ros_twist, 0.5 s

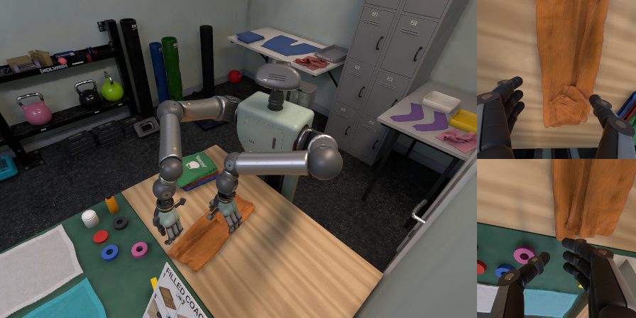R 660 -77 914, 15 2 -99, -9 100 0, 20, tips 0 -20 145, 23 18 147, 0 18 146, -23 18 147. L 472 47 923, -4 -11 -99, -8 -99 11, 108, tips 0 64 145, 23 -61 147, 0 -62 146, -23 -61 147. Base. Camera 983 467 1824, -62 -43 -66, -60 80 3

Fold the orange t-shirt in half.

right_twist: {linear: {x: -0.010, y: 0.002, z: -0.001}, angular: {x: 0.00, y: 0.01, z: 0.32}}
right_gripper: {position: 0.039}
right_thumb: {thumb_x: 0.000, thumb_y: -0.019, thumb_z: 0.000}
right_index: {index_x: 0.000, index_y: 0.020, index_z: 0.000}
right_middle: {middle_x: 0.000, middle_y: 0.018, middle_z: 0.000}
right_ring: {ring_x: 0.000, ring_y: 0.021, ring_z: 0.000}
left_twist: {linear: {x: 0.037, y: 0.026, z: 0.005}, angular: {x: -0.01, y: 0.05, z: 0.35}}
left_gripper: {position: 0.086}
left_thumb: {thumb_x: 0.000, thumb_y: -0.024, thumb_z: -0.001}
left_index: {index_x: 0.000, index_y: 0.022, index_z: -0.001}
left_middle: {middle_x: 0.000, middle_y: 0.025, middle_z: -0.001}
left_ring: {ring_x: 0.000, ring_y: 0.020, ring_z: -0.001}
cmd_vel: {linear: {x: 0.000, y: 0.000}, angular: {z: 0.000}}
